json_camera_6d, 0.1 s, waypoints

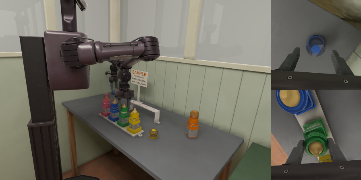R -73 114 1027, -4 96 27, 91 -8 41, 49. L -225 -24 1675, -4 96 27, 42 -23 88, 68. Base. Camera 518, 4 -96 -27
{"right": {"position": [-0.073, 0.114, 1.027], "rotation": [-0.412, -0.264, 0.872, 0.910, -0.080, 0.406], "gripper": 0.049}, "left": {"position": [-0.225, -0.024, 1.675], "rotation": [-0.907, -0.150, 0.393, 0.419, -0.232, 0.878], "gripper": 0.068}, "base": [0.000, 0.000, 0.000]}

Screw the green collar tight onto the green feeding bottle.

{"right": {"position": [-0.074, 0.117, 1.026], "rotation": [0.277, -0.254, 0.927, 0.960, 0.108, -0.258], "gripper": 0.040}, "left": {"position": [-0.225, -0.025, 1.676], "rotation": [-0.904, -0.150, 0.399, 0.425, -0.231, 0.875], "gripper": 0.068}, "base": [0.000, 0.000, 0.000]}
